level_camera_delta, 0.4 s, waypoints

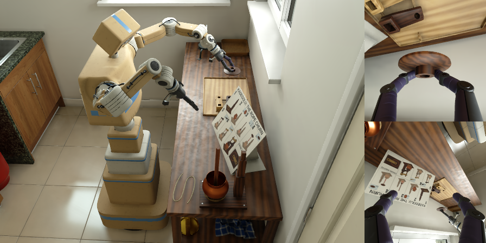R -2 889 1166, 39 85 36, -68 0 74, 115, tips 0 -66 146, 0 65 147. L 291 1028 1694, 68 70 -21, 29 0 96, 32, tips 0 24 146, 0 -24 147. Base. Camera 1273, -2 65 76, 100 3 0

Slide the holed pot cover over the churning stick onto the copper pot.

R500500499t500500500i500501500 L475398367500528501485t500487496i500520494 B500500500
